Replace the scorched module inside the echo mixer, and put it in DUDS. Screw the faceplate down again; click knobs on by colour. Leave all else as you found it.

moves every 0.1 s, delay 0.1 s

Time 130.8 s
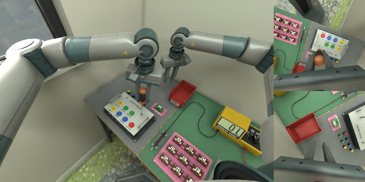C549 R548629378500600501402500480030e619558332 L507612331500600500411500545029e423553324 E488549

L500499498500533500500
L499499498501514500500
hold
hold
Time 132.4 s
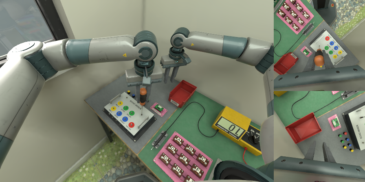C549 R548629378500600501402500480030e619558332 L506613331500600500408500460029e422555324 E488549

L498504498500425500500
L498504497499425500500
L498504497499425500500
L499504496500425500500
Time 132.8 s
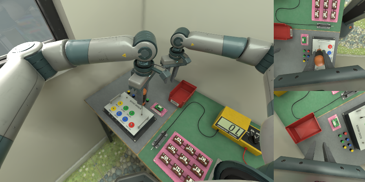C549 R548629378500600501402500480030e619558332 L506613331500600500467500405029e422555324 E488549

L499504496500425500500e499511499
L500504496500425500500e500510500
L500503497500425499500
L500503497499425499500
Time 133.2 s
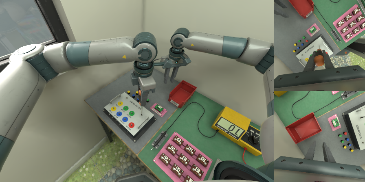C549 R548629378500600501402500480030e619558332 L506613330500600500548500412029e423556324 E488549

L501503497499425499500
L501503497500425499500
L502503497500425500500
L502503498500425500500
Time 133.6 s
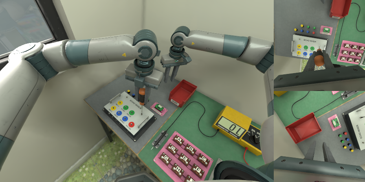C549 R548628378500600501402500480030e619557332 L507612330500600500597500477029e423556324 E488549

L502503499499425499500
L502503499500425499500e500511499
L501502499500432499500
L501497499500453499500e501498500
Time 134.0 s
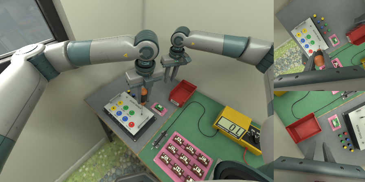C549 R548629378500600501402500480030e619558332 L507613330499600500583500555029e424559324 E488549

L500493499500481499500e496486500
L499493499500517499500e496481501
L499493498500546499500
L498497497500564500500
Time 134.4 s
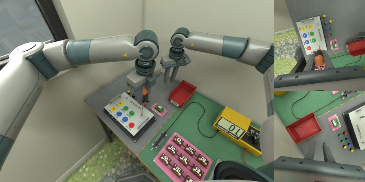C549 R548628378500600501402500480030e619558332 L507611330500600500584500554029e423553324 E488549

L497497498500571500500
L497498499501573500500
L497499499501574499500
L498499499501574499500
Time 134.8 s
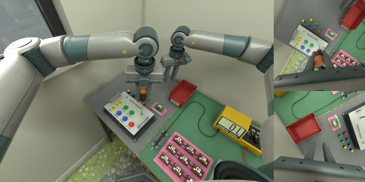C549 R548628378500600501402500480030e619557332 L507610330500600500597500477029e422552324 E488549

L498499499500574500500
L498499500500574500500
L498499500500574500500
L498499501500575500500
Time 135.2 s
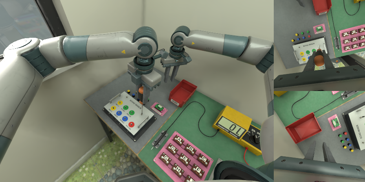C549 R548628378500600501402500480030e619557332 L506610330500600500548499413029e422553324 E488549

L498499501501575500500
L499499501501575500500
L500499500501574500500
L500499500500574500500
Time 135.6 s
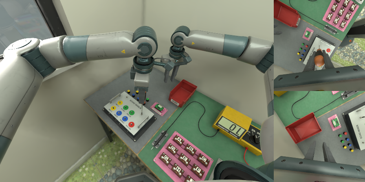C549 R548628378500600501402500480030e619557332 L506610331500600500467500405029e422553324 E488549

L500499500500574500500
L500499500500574500500
L501499500500574500500
L501499499500575500500
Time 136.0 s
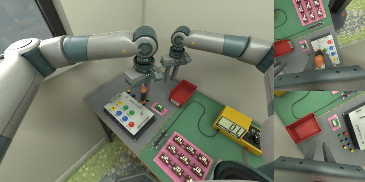C549 R548628378500600501402500480030e619557332 L506610331500600500408500460029e423553324 E488549

L501499499500575500500
L501499498500575500500
L501499498500574500500
L501499498501569499500
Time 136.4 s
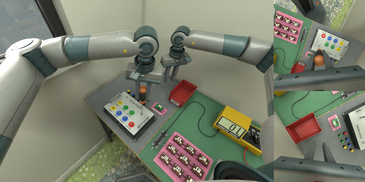C549 R548628378500600501402500480030e619557332 L507610331500600499409500542029e423553324 E488549

L501499498501549499500
hold
L499499499500510500500
L499499499
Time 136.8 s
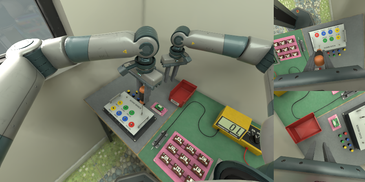C549 R548628378500600501402500480030e619557332 L507610331501600500434500575029e423553324 E488549

hold
hold
L499502498
L499507498
L499509498500486500500
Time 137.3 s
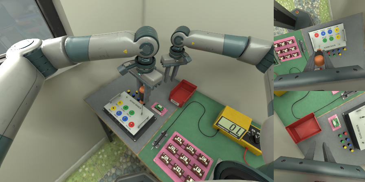C549 R548628378500600501402500480030e619557332 L507611331500600500435500576029e423554324 E488549

L498507499500464500500
L498504499500444500500
L498504499500432500500
L497504499500427500500
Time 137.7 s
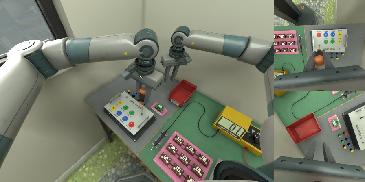C549 R548628378500600501402500480030e619557332 L507612331500600500411500545029e423554324 E488549

L497504499500426500500
L497504499500425500500
L497503498500425500500
L497503498500425500500
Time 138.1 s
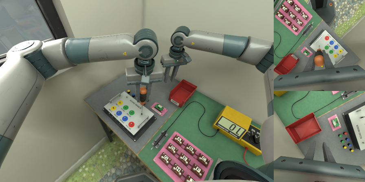C549 R548628378500600501402500480030e619557332 L507612331500600500406500465029e423554324 E488549

L497503497500425500500
L498503497500425500500
L498503497500425500500
L499503497500426500500
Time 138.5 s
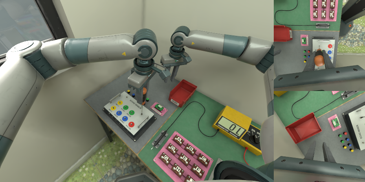C549 R548628378500600501402500480030e619557332 L506612331500600500463500407029e422554324 E488549

L499503496500426500500
L500503496500425500500
L500503496500425499500
L500503497499425499500
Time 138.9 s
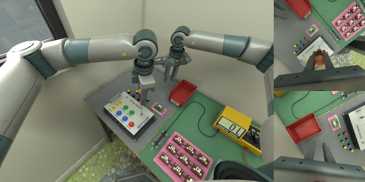C549 R548628378500600501402500480030e619557332 L506612330499600501544501410029e423555324 E488549

L501503497499425499500e502509500
L501503498499425499500
L502503498500425500500
L502503498500426500500
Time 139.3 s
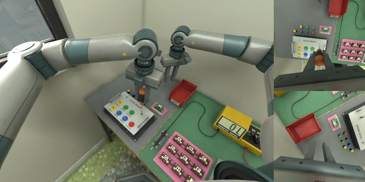C549 R548627378500600501402500480030e619557332 L507611330500600500596500472029e423555324 E488549

L502503499500426500500
L501503499500425499500
L501503500500425499500
L500503500500425499500
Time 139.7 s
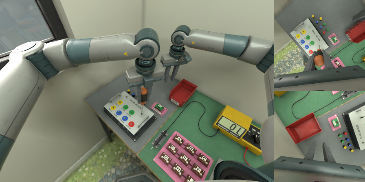C549 R548627378500600501402500480030e619557332 L507611330500600500586500551029e424555324 E488549

L500503500500436499500e500509499
L500503500500457500500
hold
hold
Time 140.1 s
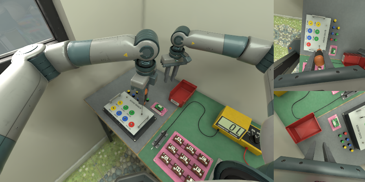C549 R548628378500600501402500480030e619558332 L507613330500600500537500593029e424558324 E488549

hold
hold
L499496499e497492500
Re499499501 L499490499500502499500e497478500
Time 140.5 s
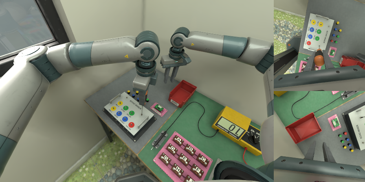C549 R548629378500600501402500480030e619558332 L508613330499600500534500594029e424558324 E488549

L499481499500509499500e497473501
R499499497 L498474498500519500500
R495498492500503500500 L494470497500533500500
R490499483500507500500 L487471497500546500500e490481498
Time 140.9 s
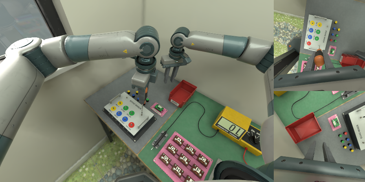C549 R547629378500600501402500480030e619557332 L507608330500600500545500589029e423550324 E488549

R480500469500515500500e496505502 L474477496500556500500e475477494
R471501456500521500500 L460485495500562500500e462483491
R465502445500526500500 L450492493500566500500e451491487
R461501440500529500500 L445494492500569500500e449502485
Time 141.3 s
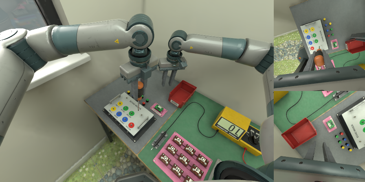C549 R541630368500600501400500497030e618559332 L499602329500600500589500547029e413544321 E488549

R460501438499530500500 L444495492500571500500
R460501437499531501500 L444495493500571500500
R461501438499531501500 L445495493500570500500
R462501439500530501500 L446495493500569501500
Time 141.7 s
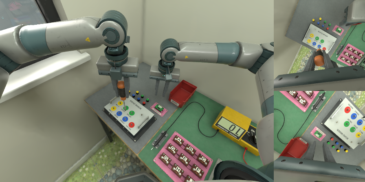C549 R529630348500600501405500530030e612561336 L481599327501600500595499470029e396546315 E488549

R463501441500529500500 L446495492500568501500
R464501443499528500500 L447495492500568501500
R471506453499523500500 L447496492500567500500
R478511464499518501500 L448496493500566500500
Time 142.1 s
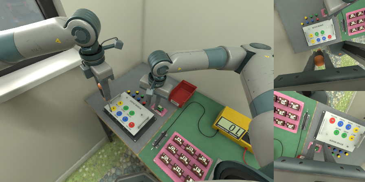C549 R517630330500600501419500558030e599565342 L464598325500600500548500412029e381549307 E488549

R486519477499511501500e482516504 L449496493500565500500
R493527487e492517500 L450495493500565501500
R497530494500502500500e497519498 L450496493500565501500e463506467
R500528498 L450496494500564501500
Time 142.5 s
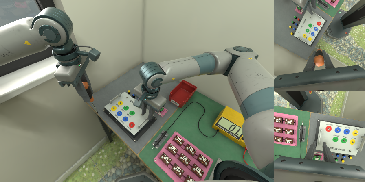C549 R513637323500600500427500568030e595571343 L448597323501600500477500403029e368552297 E488549

R500522499 L451495494500563501500
R500514499 L452495493500562501500
R500506499500500500470 L454496493500560501500
L462497494500550500500e476497469
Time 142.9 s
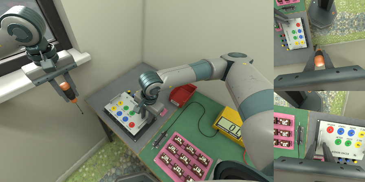C549 R513644322500600500427500568027e595575342 L432596321500600500420500441029e358555285 E488549

L471497496500537500500e480490474
L483498497500522500500e487487483
R501500499 Le495494492
hold
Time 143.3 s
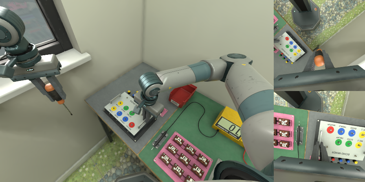C549 R513644323500600500427500568006e595575342 L422595320500600500403500477029e353552278 E488549

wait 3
L501498499
hold
L503498499
hold
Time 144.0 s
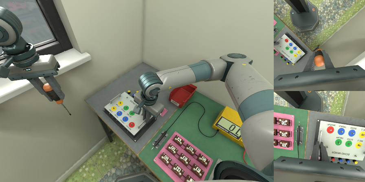C549 R513644323500600500427500568006e595575342 L422595320500600500402500479029e353552278 E488549

hold
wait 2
R501497499
R501494499501500501500
R500491500
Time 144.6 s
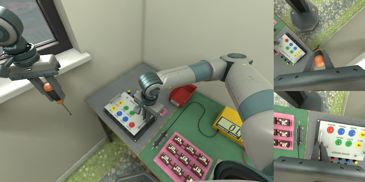C549 R513644322500600500427500568006e595574342 L423595320500600500402500479029e353552278 E488549

R499490500
R499492500
R500494499
R500496499501500502500
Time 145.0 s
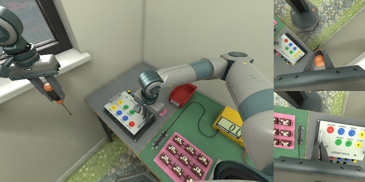C549 R513642322500600501427500568006e595573343 L423595320500600500402500479029e353552278 E488549

hold
hold
hold
hold
hold
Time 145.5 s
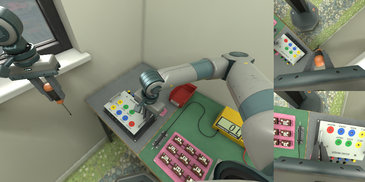C549 R513642322499600501427499568006e595573342 L423595320500600500402500479029e353552278 E488549

R501499500
hold
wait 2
R501491499
R501483499
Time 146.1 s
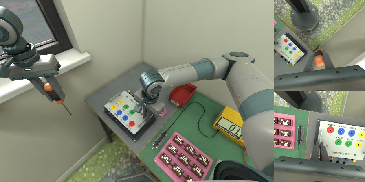C549 R513641322499600501427499568006e596573342 L423595320500600500402500479029e353552278 E488549

R500476502
R500475506
R498481519
R497488534
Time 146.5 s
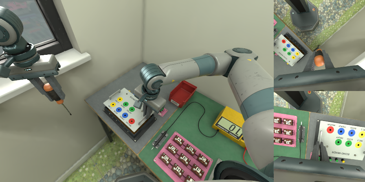C549 R513634325499600501427499568006e596568343 L423595320500600500402500479029e353552279 E488549

R496494550
R497497561
R502498566e505491499
R510498567
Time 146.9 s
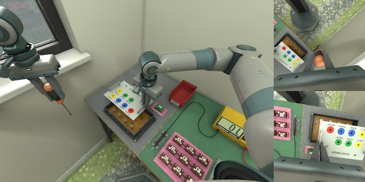C549 R512633342500600500427500568006e597566343 L423595320500600500402500479029e353552278 E488549

R522498564
R533498560
R542498556
R547498553
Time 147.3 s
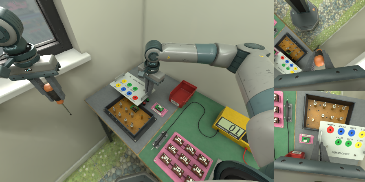C549 R520634363499600500427499568006e603564341 L423596320500600500402500479029e353552278 E488549

R549498551
R548499549
R543505545
R537514538
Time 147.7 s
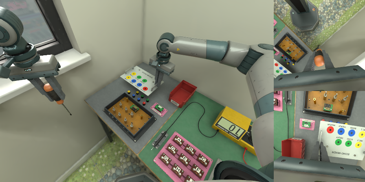C549 R535634379499600500427499568006e610563337 L423596320500600500402500479029e353552278 E488549

R525530526
R515542515
R507543506
R502536501
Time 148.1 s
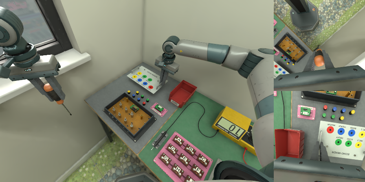C549 R542646386499600500427499568006e611568336 L423596320500600500402500479029e353552278 E488549

R500525499
R499517499
R500512499
R500509499
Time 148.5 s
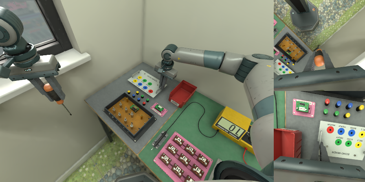C549 R542653386499600501427499568006e610572335 L423596320500600500402500479029e353552278 E488549

R500505499
hold
hold
hold
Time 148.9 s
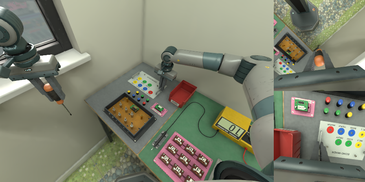C549 R542655386499600501427499568006e610573335 L423596320500600500402500479029e353552278 E488549

R500499499500500500524
hold
hold
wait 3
R500498499
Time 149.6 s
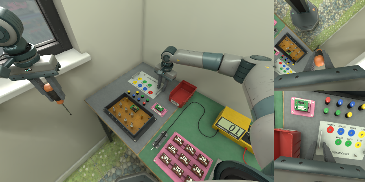C549 R542655386499600501427499568030e610573335 L423596320500600500402500479029e353552278 E488549

R500492499
R500483499
R500469499e501484503
R499458498500500500530e501478504
R494459494
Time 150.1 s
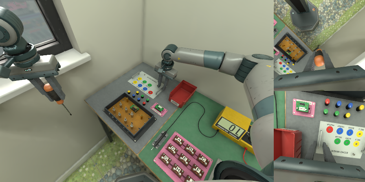C549 R542649386499600501427499568030e611568336 L423595320500600500402500479029e353552278 E488549

R488467488
R476481477
R465491467
R456496459
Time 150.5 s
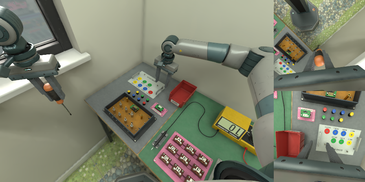C549 R537639382499600501427499568060e610565337 L423595320500600500402500479029e353552278 E488549

R451498455
R450499454
R449499453
R449500453
